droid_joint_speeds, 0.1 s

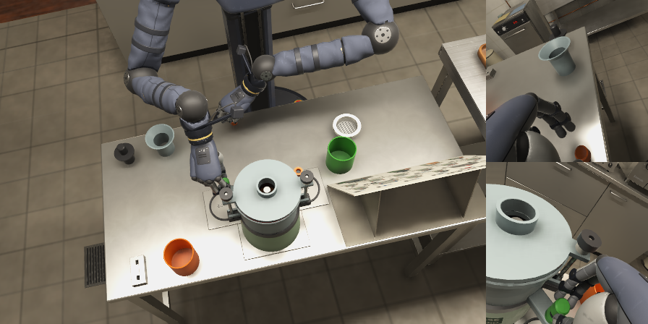R joints 15 32 -11 116 21 -86 43, 527 -272 196, 5 16 -99, 95 -31 0, 12, tips 15 32 124, 26 60 126, 6 58 125, -10 43 56, -22 42 51. L joints 54 6 -106 102 38 -45 36, 243 -172 66, -17 -4 -98, -21 98 0, 36, tips 15 -22 125, 23 -72 126, 6 -72 125, -10 -40 66, -22 -39 60. Torso joints 774. Base. Camera 1023 -286 1178, -47 7 -88, 32 94 -9

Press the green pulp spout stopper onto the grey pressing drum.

[-0.01, 0.00, 0.00, -0.01, 0.00, 0.02, 0.00, 1.00, 0.000, 0.000, 0.000, 0.000, 0.000, 0.000, 0.000, 0.000, 0.000, 0.000, 0.000, 0.000, 0.000, 0.000, 0.000, 0.00, 0.00, 0.00, 0.00, 0.00, 0.00, 0.00, 0.63, 0.000, 0.000, 0.000, 0.000, 0.000, 0.000, 0.000, 0.000, 0.000, 0.000, 0.000, 0.000, 0.000, 0.000, 0.000, 0.000, 0.000, 0.000, 0.00]
